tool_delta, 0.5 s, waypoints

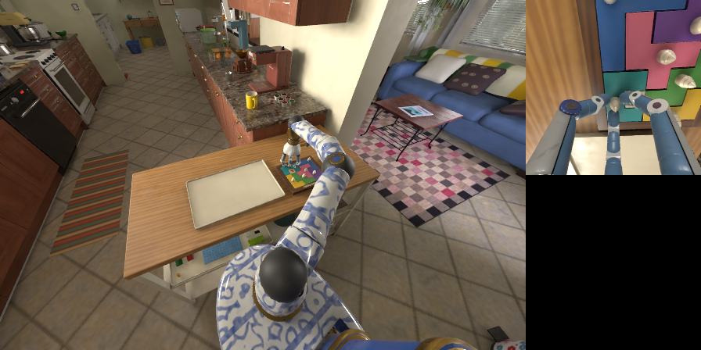R 147 670 694, -1 100 0, -16 0 -99, 19, tips 0 -14 147, 16 9 147, -16 10 147. Base. Camera 712, 0 74 68, 100 0 0

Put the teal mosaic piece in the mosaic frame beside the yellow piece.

R500501487500500500522t500484500i511506500m489506500 B500500500
